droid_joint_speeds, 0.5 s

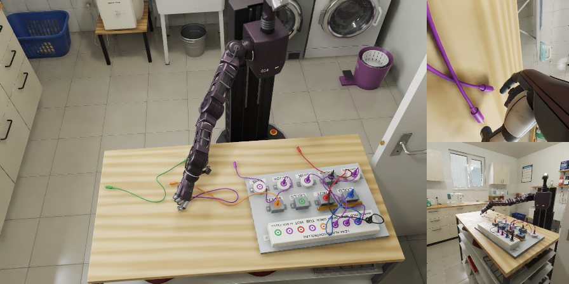R joints 68 41 -29 26 14 -55 -17, 586 -602 30, -24 -56 -79, 96 -26 -10, 39, tips 13 4 97, 13 75 98, 5 36 63, -8 34 56, -17 33 50. Torso joints 634. Base. Camera 1383 -679 1427, -58 17 -79, 32 95 -3

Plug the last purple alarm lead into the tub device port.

[-0.54, 0.21, 0.14, 0.77, -0.17, -0.06, 0.25, 0.77, 0.003, 0.023, -0.008, 0.002, -0.026, -0.005, 0.000, 0.000, 0.000, 0.000, 0.000, 0.000, 0.000, 0.000, 0.000, 0.000, 0.000, 0.000, 0.000]
